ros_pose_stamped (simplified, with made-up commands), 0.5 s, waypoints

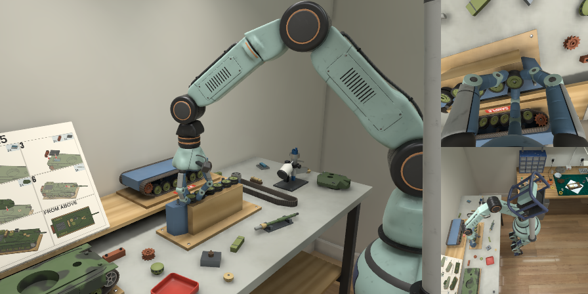R 505 111 114, 0 0 -100, 81 58 0, 24, tips 0 -20 144, 18 9 144, -16 12 144. Base. Camera -70 825 530, 53 -80 -28, -83 -55 0
pose: {position: {x: 0.5052, y: 0.1108, z: 0.1140}, orientation: {x: 0.457, y: 0.890, z: 0.000, w: 0.000}}
gripper: {position: 0.0237}
thumb: {thumb_x: 0.0000, thumb_y: -0.0196, thumb_z: 0.1444}
index: {index_x: 0.0180, index_y: 0.0086, index_z: 0.1444}
middle: {middle_x: -0.0164, middle_y: 0.0115, middle_z: 0.1435}
base: {forward: 0.0000, left: 0.0000, turn_left: 0.000}

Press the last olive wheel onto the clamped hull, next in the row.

pose: {position: {x: 0.5054, y: 0.1110, z: 0.1165}, orientation: {x: 0.457, y: 0.889, z: -0.003, w: -0.005}}
gripper: {position: 0.0000}
thumb: {thumb_x: 0.0000, thumb_y: -0.0104, thumb_z: 0.1402}
index: {index_x: 0.0056, index_y: 0.0018, index_z: 0.1378}
middle: {middle_x: -0.0051, middle_y: 0.0044, middle_z: 0.1376}
base: {forward: 0.0002, left: -0.0002, turn_left: 0.000}
